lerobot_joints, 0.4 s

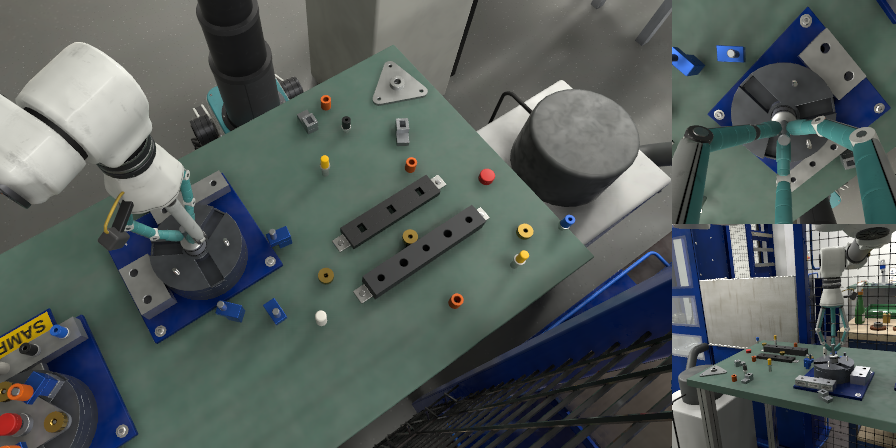R joints 84 49 -98 79 -92 77 9, 580 -273 114, 0 0 -100, -93 -36 0, 7, tips 0 -9 199, 8 5 199, -9 5 199. Torso joints 485. Base. Camera 918 -209 742, -36 19 -91, 48 88 -1
{"j1.pos": 84.1, "j2.pos": 49.0, "j3.pos": -98.2, "j4.pos": 78.9, "j5.pos": -91.9, "j6.pos": 76.8, "j7.pos": 9.3, "grip.pos": 4, "thumb_x.pos": 0.0, "thumb_y.pos": -9.5, "thumb_z.pos": 198.9, "index_x.pos": 8.4, "index_y.pos": 4.7, "index_z.pos": 199.0, "middle_x.pos": -9.2, "middle_y.pos": 4.9, "middle_z.pos": 199.2, "t1.pos": 484.8, "forward.pos": 0.0, "left.pos": 0.0, "turn_left.pos": 0.0}

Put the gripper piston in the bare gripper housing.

{"j1.pos": 82.2, "j2.pos": 48.3, "j3.pos": -98.5, "j4.pos": 77.7, "j5.pos": -92.6, "j6.pos": 74.9, "j7.pos": 9.0, "grip.pos": 0, "thumb_x.pos": 0.0, "thumb_y.pos": -0.5, "thumb_z.pos": 195.8, "index_x.pos": -4.3, "index_y.pos": -2.1, "index_z.pos": 194.0, "middle_x.pos": 3.9, "middle_y.pos": -3.6, "middle_z.pos": 193.3, "t1.pos": 484.8, "forward.pos": 0.0, "left.pos": 0.0, "turn_left.pos": 0.0}
